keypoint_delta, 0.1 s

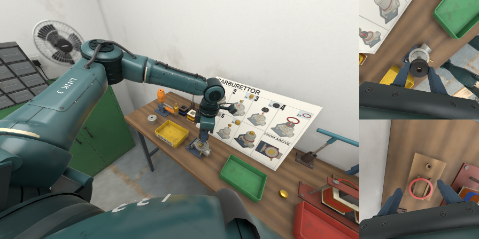R 671 477 160, 0 100 0, -18 0 -98, 82. L 103 393 330, 0 100 -1, -19 -1 -98, 42. Base. Camera 525, 0 68 74, 100 0 0

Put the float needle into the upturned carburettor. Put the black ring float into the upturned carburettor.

R487513502500500500500500500 L500512500501500504499500496 B500500500
